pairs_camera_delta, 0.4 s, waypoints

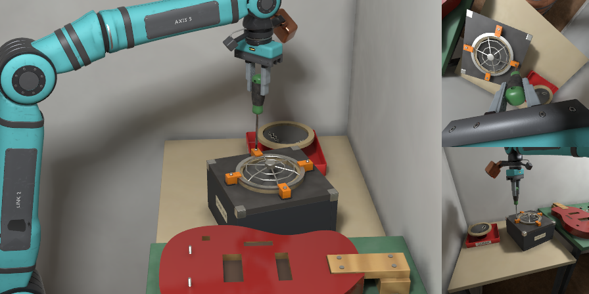R 90 -145 1793, 1 88 47, -76 -30 58, 31. Base. Camera 1814, -2 -88 -47

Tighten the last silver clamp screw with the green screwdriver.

position x=-2 y=+2 z=+0 rotation rx=+0.8 ry=+55.3 rz=+29.6 grip=-8 | base forward=+0 left=+0 turn_left=+0.0
